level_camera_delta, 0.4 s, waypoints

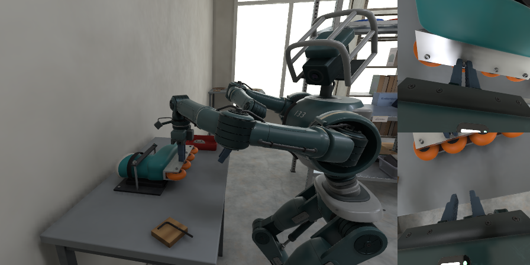R 85 330 729, -49 86 10, 18 -1 98, 26. L -67 341 757, 0 100 1, 19 -1 98, 9. Base. Camera 438, 0 30 95, 100 1 0

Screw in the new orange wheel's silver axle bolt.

R500500500 L499500500500603501491 B500500500
